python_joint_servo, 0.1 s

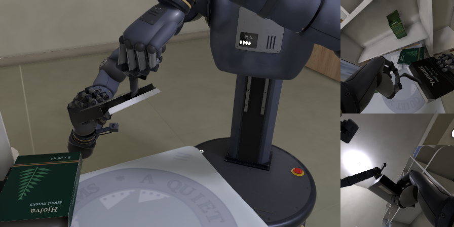R joints 10 47 -30 80 28 90 46, 462 -290 740, 42 80 43, -20 -37 90, 19, tips 15 28 124, 20 62 126, 4 62 125, -13 62 122, -28 59 109. L joints 95 -2 -68 79 64 -86 54, 536 -161 859, -5 -9 -99, -90 43 0, 0, tips 18 -38 106, 20 -50 108, 6 -45 64, -10 -42 57, -22 -41 52. Torso joints 399. Camera 1042 89 1104, -81 -31 -50, -35 94 0
right.servo_j([0.183, 0.826, -0.522, 1.390, 0.488, 1.575, 0.809])
right.gripper.move(0.019)
right.move_thumb(0.015, 0.028, 0.124)
right.move_index(0.020, 0.062, 0.126)
right.move_middle(0.004, 0.062, 0.125)
right.move_ring(-0.013, 0.062, 0.122)
right.move_little(-0.028, 0.059, 0.109)
left.servo_j([1.655, -0.028, -1.191, 1.385, 1.114, -1.502, 0.949])
left.gripper.move(0.000)
left.move_thumb(0.018, -0.038, 0.106)
left.move_index(0.020, -0.050, 0.108)
left.move_middle(0.006, -0.045, 0.064)
left.move_ring(-0.010, -0.042, 0.057)
left.move_little(-0.022, -0.041, 0.052)
torso.move(0.399)

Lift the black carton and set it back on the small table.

right.servo_j([0.183, 0.825, -0.523, 1.388, 0.487, 1.576, 0.809])
right.gripper.move(0.004)
right.move_thumb(0.015, 0.050, 0.117)
right.move_index(0.020, 0.048, 0.121)
right.move_middle(0.004, 0.058, 0.123)
right.move_ring(-0.012, 0.060, 0.121)
right.move_little(-0.027, 0.057, 0.109)
left.servo_j([1.662, -0.024, -1.234, 1.396, 1.127, -1.466, 0.976])
left.gripper.move(0.001)
left.move_thumb(0.018, -0.042, 0.105)
left.move_index(0.020, -0.046, 0.106)
left.move_ring(-0.010, -0.042, 0.058)
left.move_little(-0.021, -0.040, 0.053)
